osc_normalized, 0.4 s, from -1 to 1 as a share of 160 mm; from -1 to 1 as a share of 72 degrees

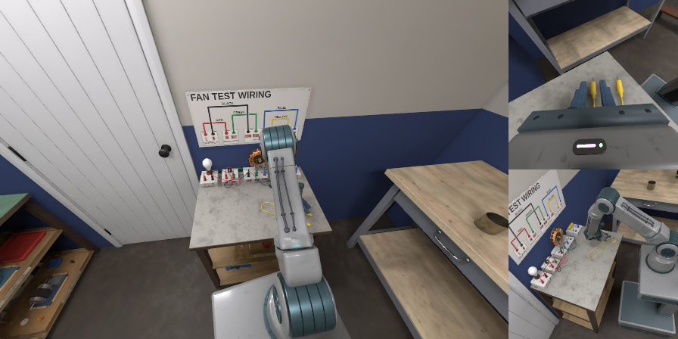R 417 -268 48, -47 -63 -62, -80 60 0, 24. Base. Head -16 42. Camera 4 127 771, 72 -20 -67, -27 -96 0

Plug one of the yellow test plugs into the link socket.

[-0.027, -0.038, -0.178, -0.001, 0.001, -0.005, 0.57, 0.000, 0.000, 0.000, 0.000, 0.000]
